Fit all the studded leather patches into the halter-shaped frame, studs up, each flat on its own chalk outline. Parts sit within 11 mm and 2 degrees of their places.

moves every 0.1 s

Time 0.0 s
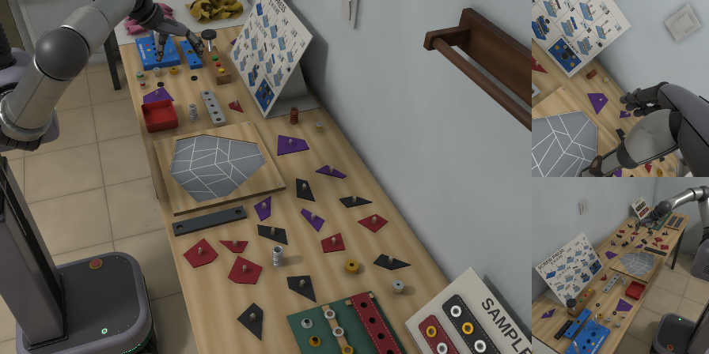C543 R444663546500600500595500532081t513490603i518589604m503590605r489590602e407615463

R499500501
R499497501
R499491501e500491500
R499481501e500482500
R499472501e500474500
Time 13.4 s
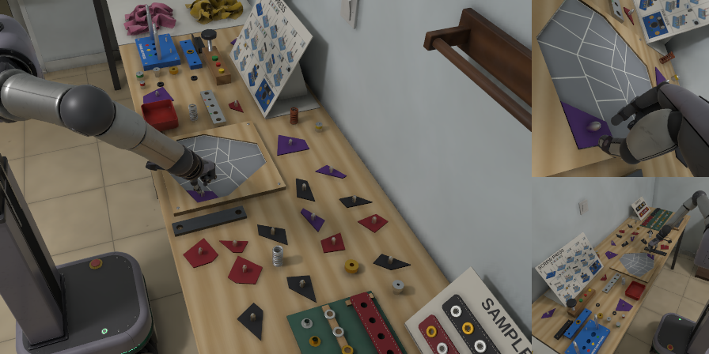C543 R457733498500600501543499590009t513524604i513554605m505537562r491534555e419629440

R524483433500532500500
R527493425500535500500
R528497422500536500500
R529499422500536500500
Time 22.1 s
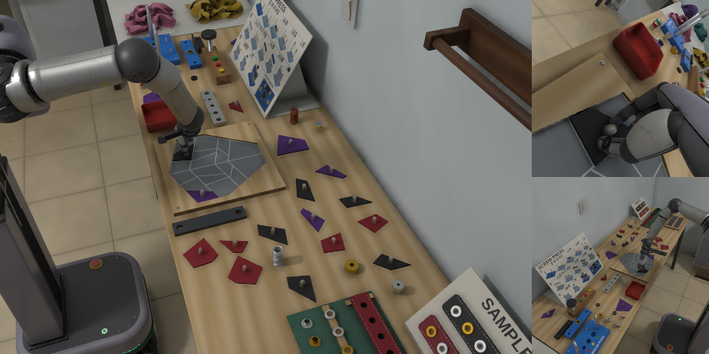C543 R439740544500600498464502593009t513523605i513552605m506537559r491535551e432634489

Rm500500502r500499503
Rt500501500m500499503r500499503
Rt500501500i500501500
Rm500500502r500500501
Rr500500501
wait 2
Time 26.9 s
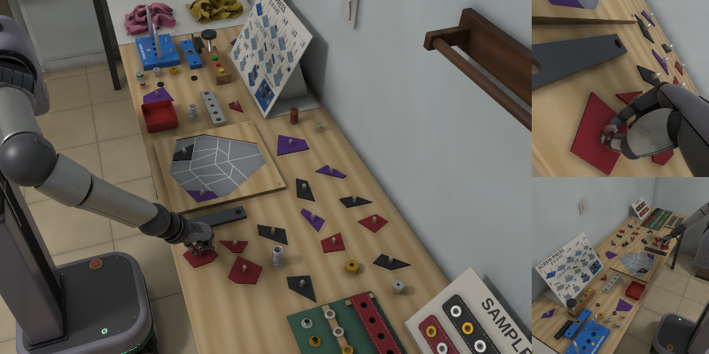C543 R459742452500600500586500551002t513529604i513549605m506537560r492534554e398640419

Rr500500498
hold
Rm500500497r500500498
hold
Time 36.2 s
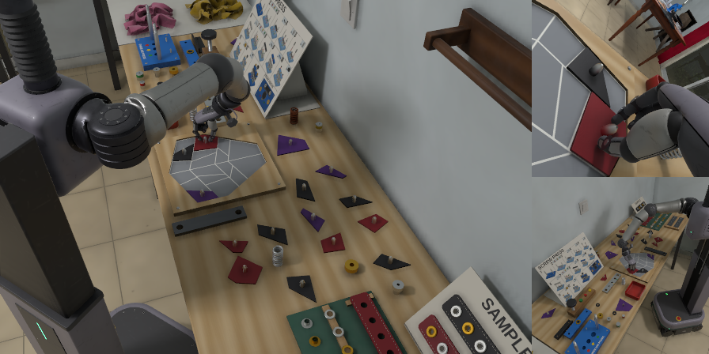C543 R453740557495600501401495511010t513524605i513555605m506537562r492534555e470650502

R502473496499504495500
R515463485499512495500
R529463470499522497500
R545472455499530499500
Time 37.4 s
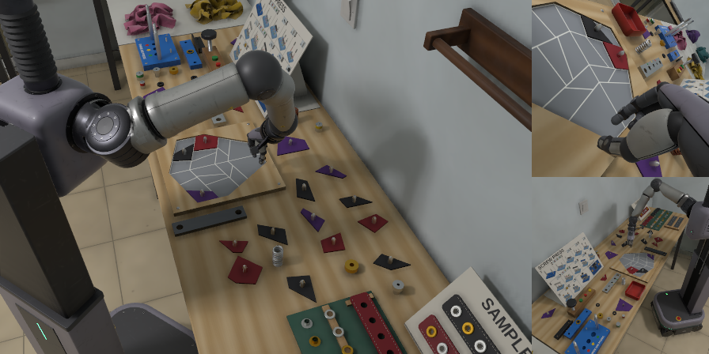C543 R493727520500600500444500583010t512524605i513555605m506537562r492534555e496624456

R562500438499539500500
R562500438499539500500
R562500438499539500500
R563500438500538500500e496503457
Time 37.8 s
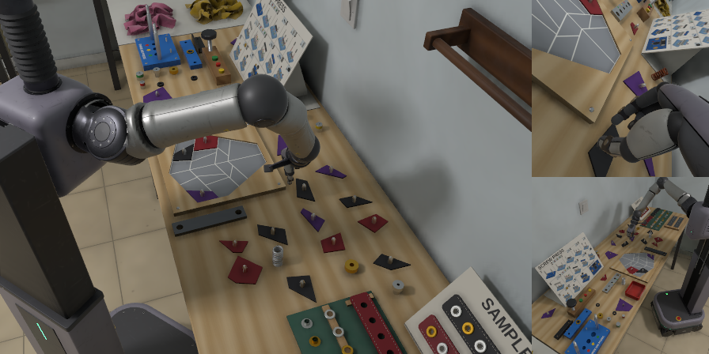C543 R513727501500600500482500598010t512524605i513555605m506537562r492534555e497625437

R563500438500538500500
R564500438500538500500
R564500438499539500500
R564500438499539499500
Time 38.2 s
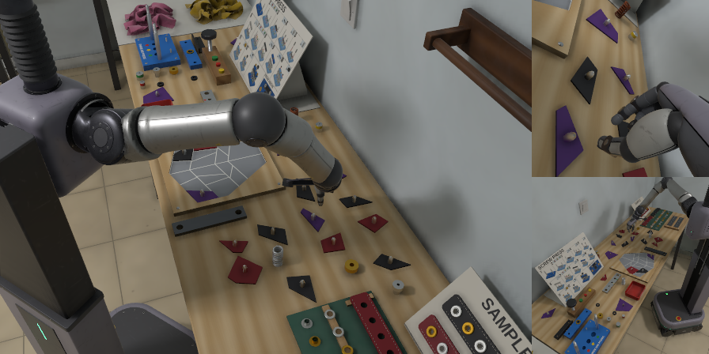C543 R536727479499600500528500596010t512524605i513555605m506537562r492534555e496626426

R564499438499539499500
R564499438499538499500
R563500438500538499500
R558504442500536499500
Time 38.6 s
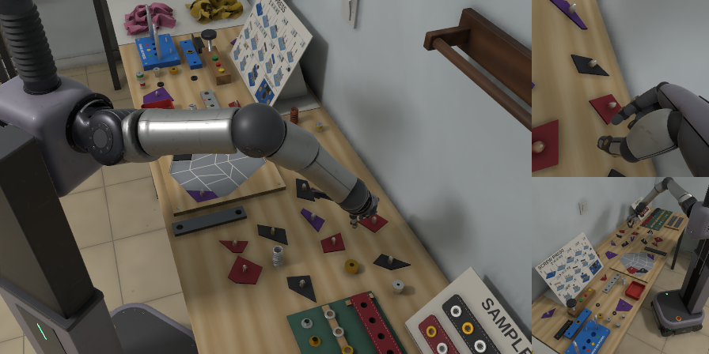C543 R556727460499600500565500576010t512524605i513555605m506537562r492534555e496629424

R552509449500533499500
R539516462499527499500
R526520475499521500500
R514516487
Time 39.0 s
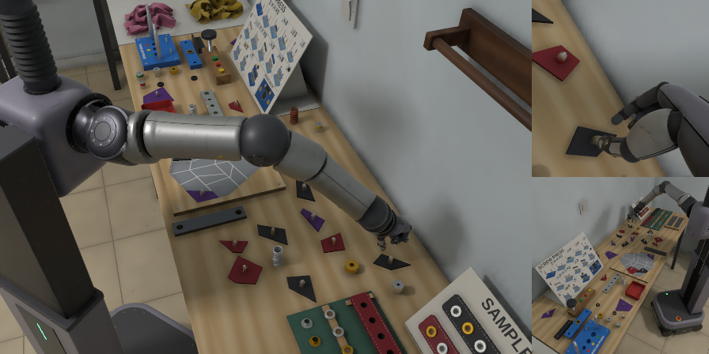C543 R571732446499600500585501552010t512524605i513555605m506537562r492534555e498637426

R506509494500507499500
hold
hold
R499500501500500500500
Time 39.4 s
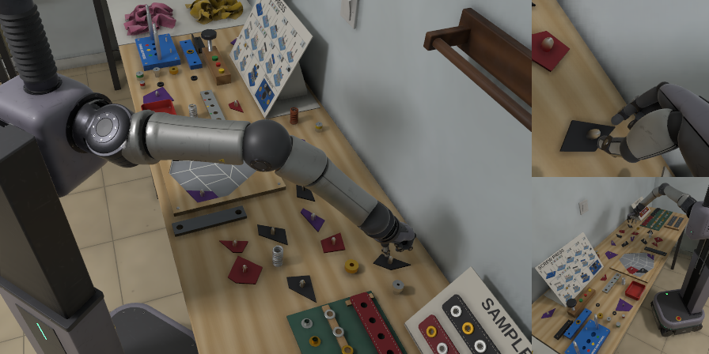C543 R572734444500600500589500546010t512524605i513555605m506537562r492534555e499639427

R499499501
hold
hold
R498509501
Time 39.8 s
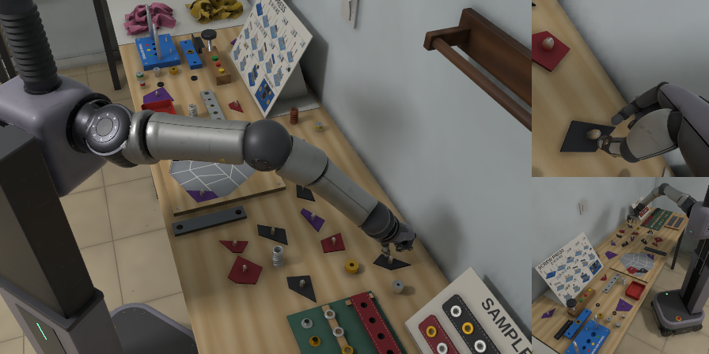C543 R572734444500600500588500547010t512524605i513555605m506537562r492534555e499640427

R498519501
R498523500
R499519499500500499500
R499511499
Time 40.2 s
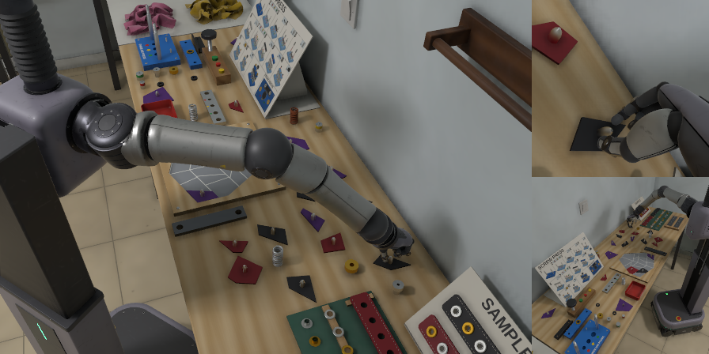C543 R572740445500600500588500547010t512524605i513555605m506537562r492534555e499645427

hold
R499501500
Rt500506499i500497500
Rt500507499i500496500
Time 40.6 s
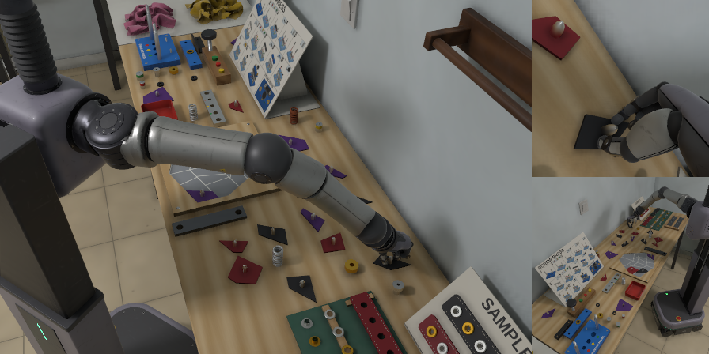C543 R572742444500600500588500547009t512524605i513555605m506537562r492534555e499647427

Ri500496500
Rt500504500i500496500
Rt501500500i500499500
Rt501503499i501496499m499500499r500500499
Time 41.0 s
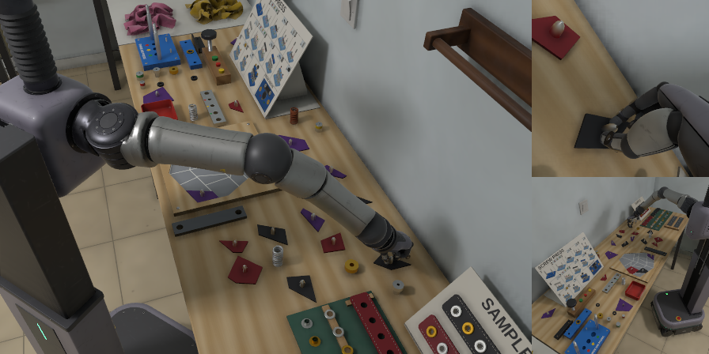C543 R572742444500600500588500547003t513529605i513551606m506537562r492534555e499647427

Rm500500497r500500497
Rt500505499i501495499
Rt500505499m500500497
Rm500500497r500500498
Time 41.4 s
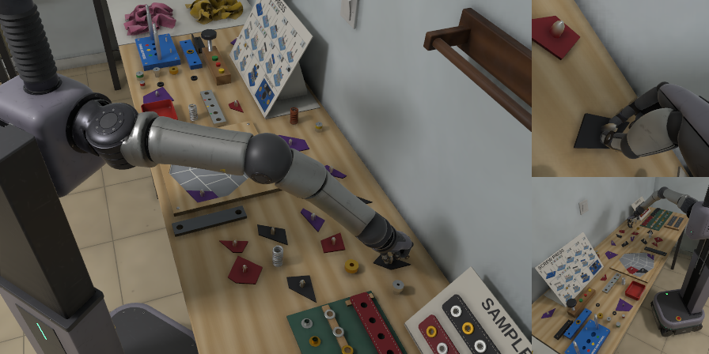C543 R572742444500600500588500547002t513530604i513550606m506537559r492534552e499647427

Ri500495498
Rr500501498
Rt500505498
Rt500506498m500500499
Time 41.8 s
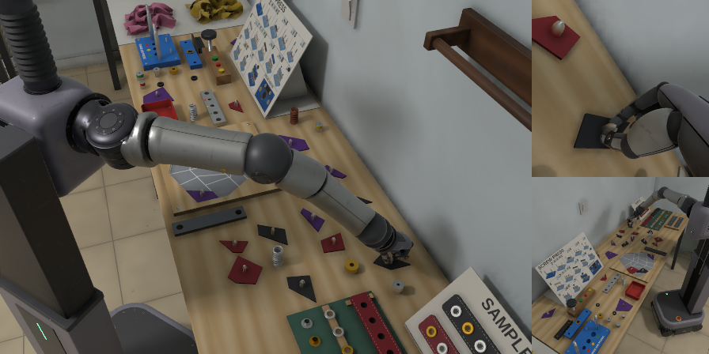C543 R572742444500600500588500547002t513530604i513550605m506537557r491535550e499647427

hold
R498498501i501494499r500500499
hold
R498498501i501494498
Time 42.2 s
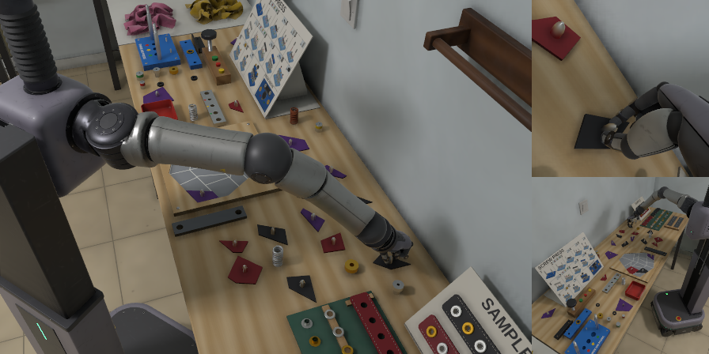C543 R572742445500600500588500547001t513530604i513550606m506537556r492535550e499646427

Rm500500499
Ri501494498
Rt501506498
hold
